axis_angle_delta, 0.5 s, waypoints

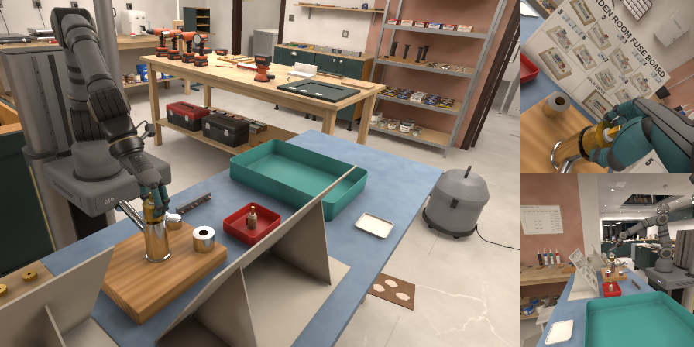R 492 -107 168, -1 0 -100, 100 -10 -1, 31, tips 11 18 104, 21 62 105, 3 62 105. Base. Camera 991 -430 560, -51 72 -47, 79 61 6

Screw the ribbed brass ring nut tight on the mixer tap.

position: 0.1 0.1 0.1; rotation: -0.01 -0.01 -1.00 47.3; gripper: 1.6; thumb: 0.6 4.1 -1.9; index: -0.3 -2.2 -0.7; middle: 0.1 -2.0 -0.8
base: 0.0 0.0 0.0
